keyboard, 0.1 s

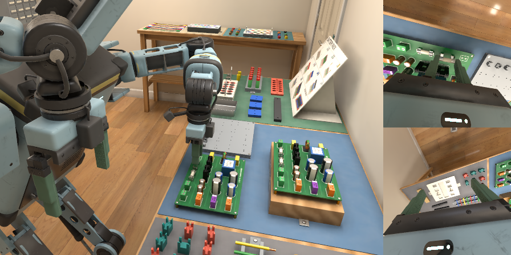R -166 305 385, 0 100 0, 33 0 94, 110. L 27 518 788, 0 100 0, 23 0 97, 37. Base. Camera 1423, 1 47 88, 100 -2 0

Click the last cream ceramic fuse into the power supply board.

L> f3 x7
